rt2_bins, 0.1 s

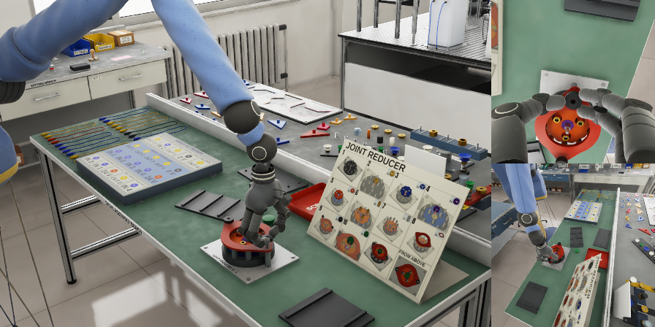R 80 -1011 90, 0 -1 -100, -88 47 0, 19, tips 0 -24 159, 15 18 160, -15 17 161. Base. Camera -1157 -1422 905, 85 32 -41, 32 -94 -6

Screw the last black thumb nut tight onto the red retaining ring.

0 128 128 128 128 128 170 248 128 129 127 128 127 128 128 128 128 128 128 128
